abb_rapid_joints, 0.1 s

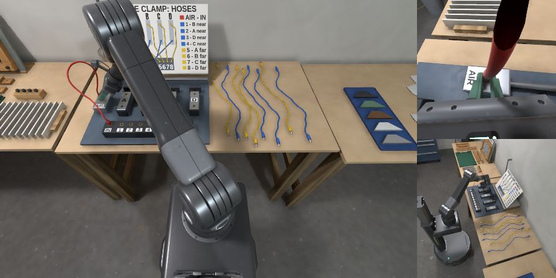R joints -35 63 53 54 55 -95, 575 495 895, -13 71 -69, 98 19 0, 12. Torso joints 483. Base. Head 0 55. Camera -96 1 1514, 57 0 -82, 0 -100 0
MoveAbsJ [-35.1,63.2,53.3,53.9,54.7,-95.1], vmax, fine, tool0;
g_MoveTo 11.6;
Set_torso [483.3];
Set_base [0.0,0.0,0.0];
Set_head [-0.1,55.0];

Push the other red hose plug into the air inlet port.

MoveAbsJ [-35.2,64.1,53.1,53.7,54.2,-95.3], vmax, fine, tool0;
g_MoveTo 0.0;
Set_base [0.0,0.1,0.0];
